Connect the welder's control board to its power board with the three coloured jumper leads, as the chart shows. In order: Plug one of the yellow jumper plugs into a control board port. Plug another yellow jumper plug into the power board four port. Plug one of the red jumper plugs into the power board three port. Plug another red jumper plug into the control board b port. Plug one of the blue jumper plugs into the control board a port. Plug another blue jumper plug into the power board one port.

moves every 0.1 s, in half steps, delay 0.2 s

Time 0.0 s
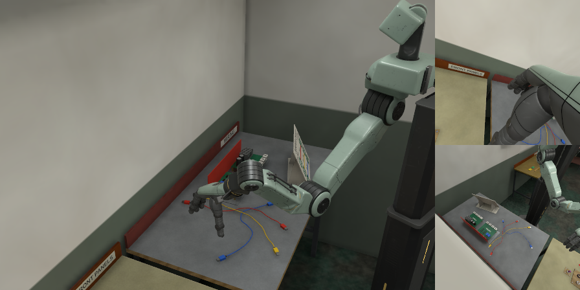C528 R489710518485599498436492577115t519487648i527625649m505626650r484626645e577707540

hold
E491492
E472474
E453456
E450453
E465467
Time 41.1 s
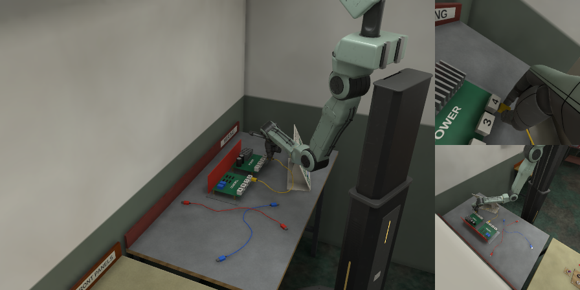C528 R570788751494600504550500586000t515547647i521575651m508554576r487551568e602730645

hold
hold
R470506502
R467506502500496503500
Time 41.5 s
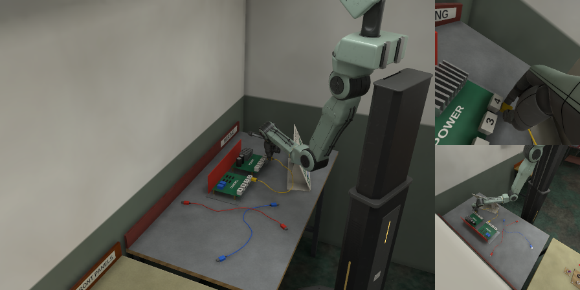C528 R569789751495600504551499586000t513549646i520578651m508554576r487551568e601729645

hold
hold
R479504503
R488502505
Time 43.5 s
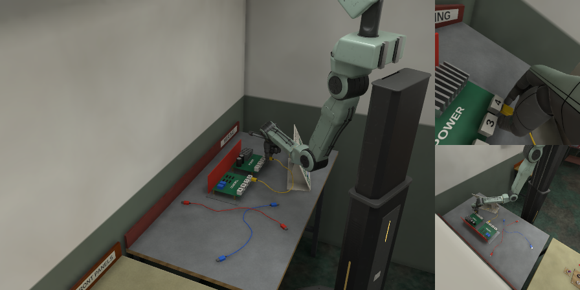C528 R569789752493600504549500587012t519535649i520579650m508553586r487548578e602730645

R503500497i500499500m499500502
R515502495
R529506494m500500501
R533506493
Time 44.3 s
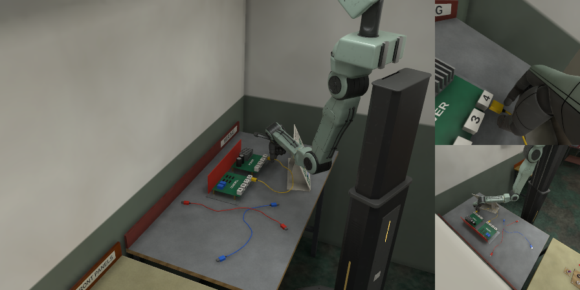C528 R576790750493600504549500587011t519535649i521577650m508552589r487548579e605731642

Rt501504500i501496500
Rt501505500i501494500
Rt501505500i501494500
Rt500505500i500494500
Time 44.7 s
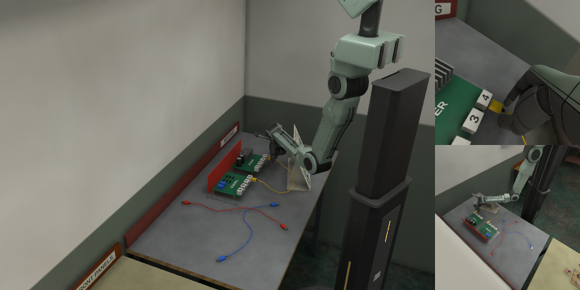C528 R576790750493600504549500587008t519537649i521575650m508552589r487548579e605731641

Rt500504500i500494500
Rt500504500i501494500
Rt500505500i501494500
Rt500505500i501495500
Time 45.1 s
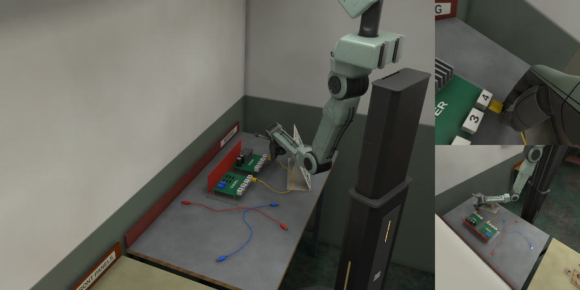C528 R576790750493600504549500587000t520542649i522568651m508552590r487548579e605731641

R497500500t500503499
R490500503t500509497i501490497m500500498r500501498
R487500506t501513496i502486495m500499496r500500496
R487498506t503515496i503484495
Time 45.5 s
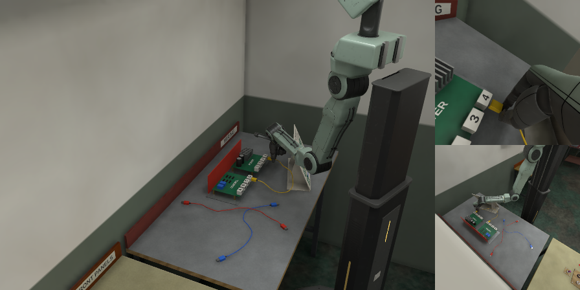C528 R576790750493600504549500587000t519544649i522565651m508552589r487548579e605731641

R484498506t503515495i503482494m500500496r500500497
R481498506501500502500t503516495i503481493m500500496r500500497
R480496507m500500496r500500497
R477496507t504517495i503480493m500500496r500501497
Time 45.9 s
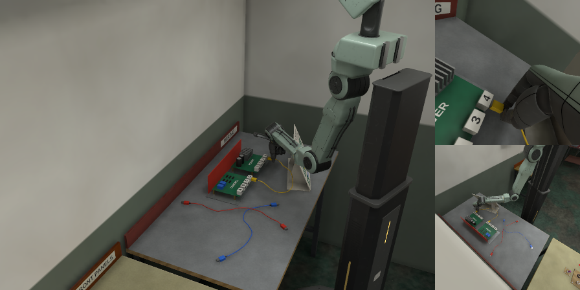C528 R575790751494600503550500587000t517546649i522565651m508552584r487548575e604731643

R474496507m500500496r500501497
R472496508
R470496508i504478492m500501497r500501497
hold
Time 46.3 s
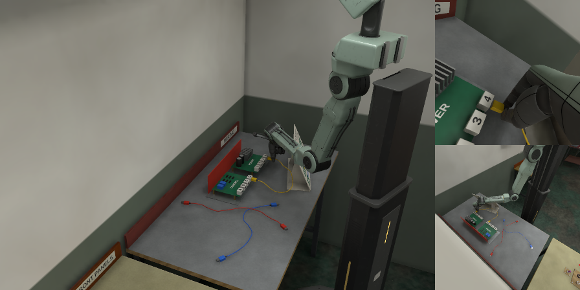C528 R575790751494600503551500586000t516548649i522566651m508552579r487549571e604730643

hold
Rt505515495m500501498r500502498
R474496509
hold
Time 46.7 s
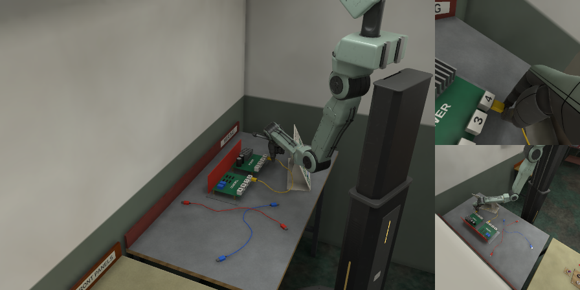C528 R574790751494600503551500586000t516548648i522567652m508553577r487550569e604730643

R479496510
R475496508
R473496505
R471496506
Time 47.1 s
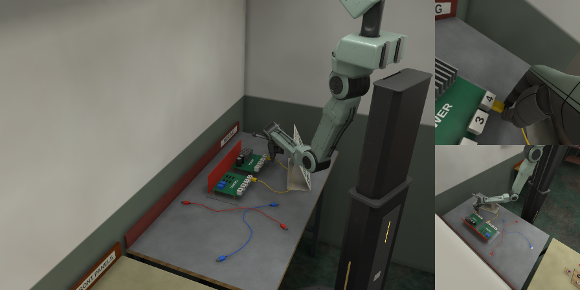C528 R574790751494600503551500586000t516548648i522567652m508554575r487552567e603730644

R472498511
R475498516
R476496518
hold
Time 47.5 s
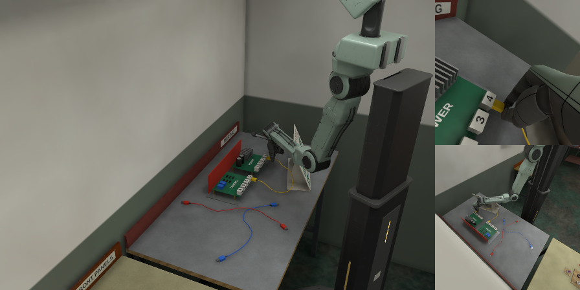C528 R574790750495600503551500586000t516548648i521567652m508554575r487552567e603730644

R473498515
R474496512
hold
R472498513
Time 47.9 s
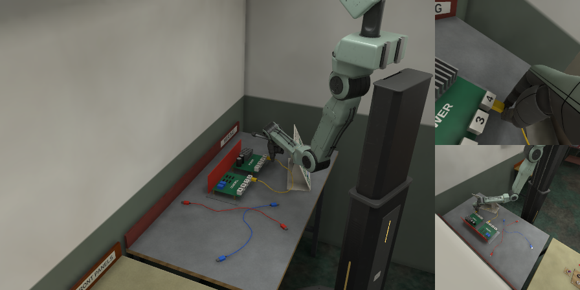C528 R574790750495600503551500586000t516548648i522567652m508554575r487552567e603730644

hold
hold
R484498509
R495500507
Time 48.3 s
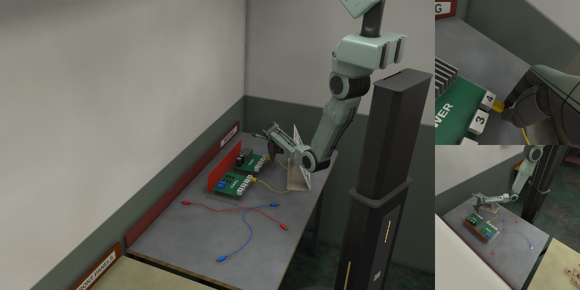C528 R574790750495600503551500586000t516548648i521567652m508554575r487552567e603730644

R503500503
R507500499i504479493
R508502501t503510496i502486495m500499503r500499503
Rt502500499i500499498m500498508r500497508
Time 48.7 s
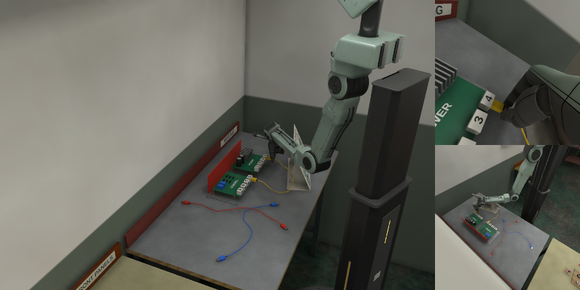C528 R574790750493600504550500587000t517547649i522566651m508554575r487552567e604731642

Rt501493500i498509500m500499508r500499508
R504500499t501493500i499511500m500500507r500497508
Rt501493500i499509500m500501507r500499506
R500500500t500497500i499503499
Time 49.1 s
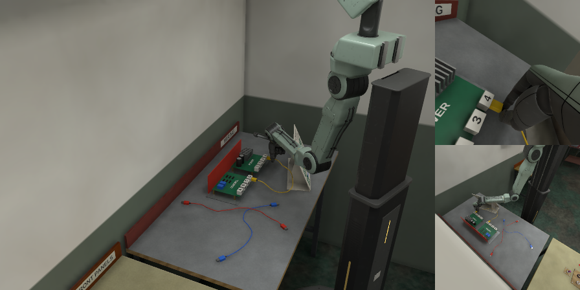C528 R575790751493600504549500587000t519542649i522569651m508552583r487550575e605731642

Ri500499500
R497500500t500501500i500499500
Rt500501500
hold
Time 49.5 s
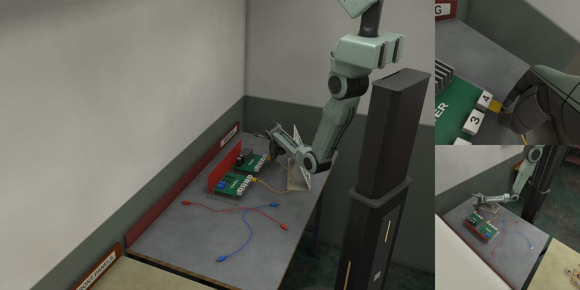C528 R576790751493600504549500587007t520538649i521574650m508553589r487549580e605731642

hold
R502486496t500496500i500503500
R502470490502500499500t500493500i499507500
R495458473503500497500t500493500i499507500
R485454455505500496500
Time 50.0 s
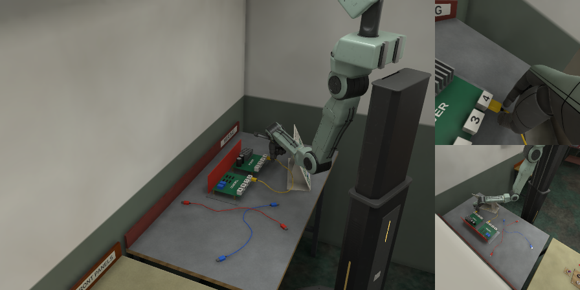C528 R576789750493600504549500587007t520538649i521574650m508553589r487549580e605731641

R473456434503500495500
R459460419503500495500
R456466411503500495500
R455470407503500495500
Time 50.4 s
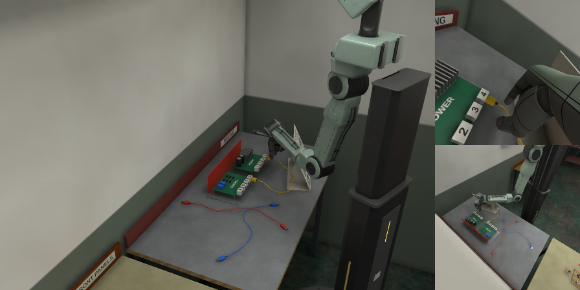C528 R573779741496600507549496587016t520531649i520581650m508553589r487549580e607733634

R456472406503500497500
R456472406503500497500
R456470406502500496500
R456470406500500497500
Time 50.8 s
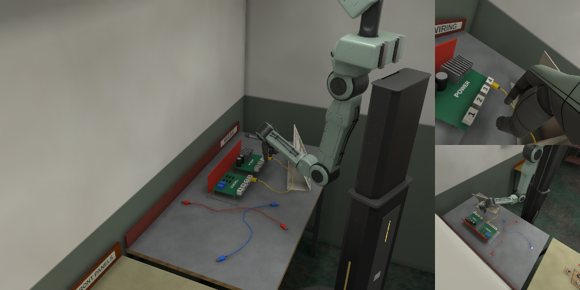C528 R563772720499599511549491587017t520531649i520581650m508553589r487549580e610734624

R453472408500500497500
R452474410
R447476411500496500500
R441480413500494500500
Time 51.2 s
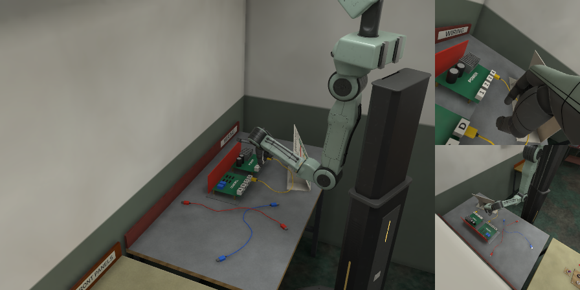C528 R553765700502599514549487586017t520531649i520581650m508553589r487549580e612735619

R434486417500492500500
R424490423498492501500
R416500435500490503500
R408510447498490504500
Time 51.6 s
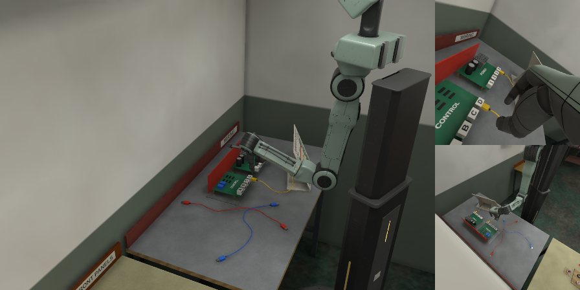C528 R541760680501599516546485588017t520531649i520581650m508553589r487549580e608734619

R404520461497488505500
R400526475498488507500
R400534485497488508500
R401538492495488510500
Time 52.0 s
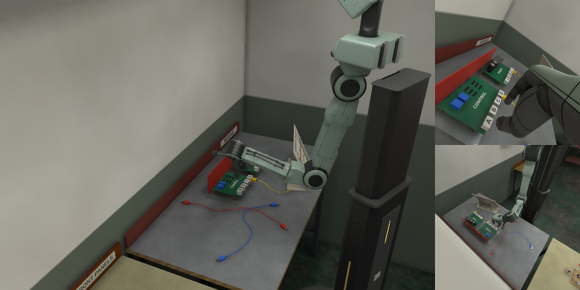C528 R521762669498599516539486591017t520531649i520581650m508553589r487549580e596733619

R401540498496488511500
R401542501496486511500
R404544498495488512500
R404542495495490512500
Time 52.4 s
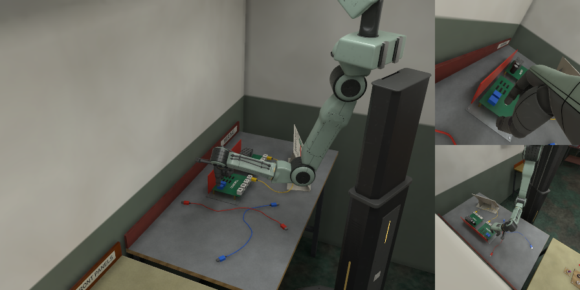C528 R499770667491599514532490594017t520531649i520581650m508553589r487549580e583729620

R410540490495490512500
R420540484495490512500
R436538481495492510500
R449532480497494508500
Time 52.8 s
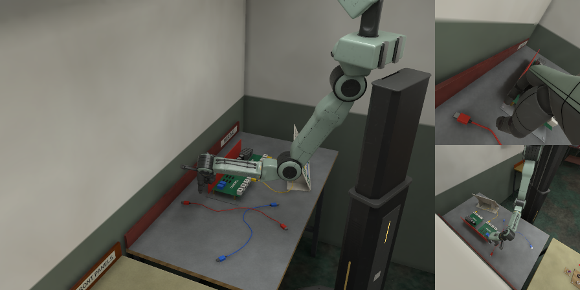C528 R478780665483598509525495597017t520531649i520581650m508553589r487549580e570723621

R464528483497496508500
R477524485
hold
R497502497
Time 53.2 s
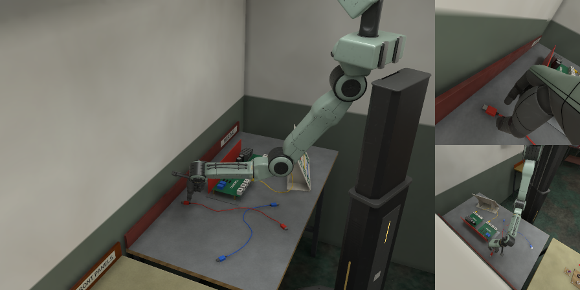C528 R466787661477597506521499598017t520531649i520581650m508553589r487549580e561718620

R500500500498498501500
hold
hold
R496508511500504500500
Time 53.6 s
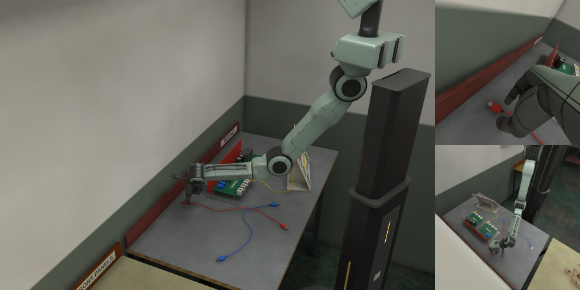C528 R464789660476597505520500598017t520531649i520581650m508553589r487549580e560718620

R491518521500506500500
R488526523500508500500
R488532520500508500500
R495530512
